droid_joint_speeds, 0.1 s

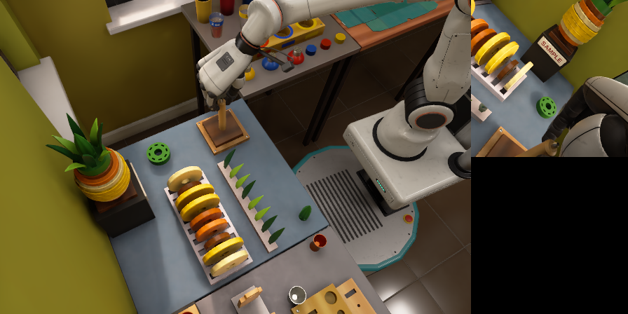R joints 35 6 111 21 43 -80, 561 -255 178, -2 -14 -99, 98 17 -4, 6, tips 21 47 176, 22 85 178, 9 64 89, -15 61 80, -31 60 72. Torso joints 461. Base. Camera 793 313 982, -22 -43 -88, -92 39 4

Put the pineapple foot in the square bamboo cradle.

[0.28, 0.06, 0.04, 0.54, 0.22, -0.63, 1.00, 0.000, 0.000, 0.000, 0.000, 0.000, 0.000, 0.000, 0.000, 0.000, 0.000, 0.000, 0.000, 0.000, 0.000, 0.000, 0.000, 0.000, 0.000, 0.00]
